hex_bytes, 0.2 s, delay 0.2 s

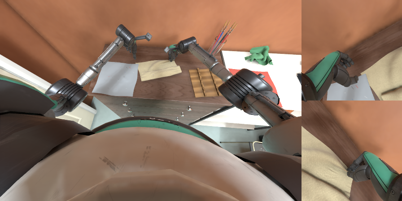R 141 553 550, 1 100 0, -28 0 96, 0, tips 15 37 125, 21 49 125, 5 47 125, -13 47 122, -27 49 109. L -106 486 527, 0 100 -1, 10 -1 -100, 40, tips 15 -19 124, 21 -74 126, 4 -75 125, -13 -75 122, -28 -77 109. Base. Head 9 66. Camera 720, 0 92 38, 100 0 0

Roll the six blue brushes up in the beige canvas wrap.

7E97EB7DD804801843FFF80080080080080080080080080080080080080080080080080080080080080096A800800800800800800800800800800800800800800800800800800800800
